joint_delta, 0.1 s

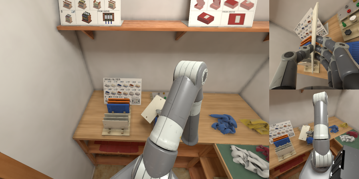R joints 62 46 -23 138 74 106 -65, 351 -356 1140, 94 -11 -31, -32 -55 -77, 0, tips 0 -12 175, 30 10 178, 0 10 178, -30 10 178. Torso joints 975. Base. Head -35 41. Camera 9 108 1853, 62 -43 -66, -57 -82 0

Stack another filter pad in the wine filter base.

R559569540505553582503500t500519491i500491496m500489496r500490496 B500500500
